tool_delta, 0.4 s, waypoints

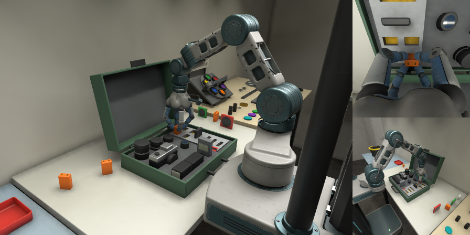R 27 476 1068, 0 100 1, -99 0 -16, 29, tips 0 -23 157, 24 0 157, 0 24 157, -24 0 157. Base. Camera 563, 1 38 93, 100 -4 0

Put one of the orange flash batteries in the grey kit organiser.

R501500499500500500504t500497500i503500500m500503500r497500500 B500500500
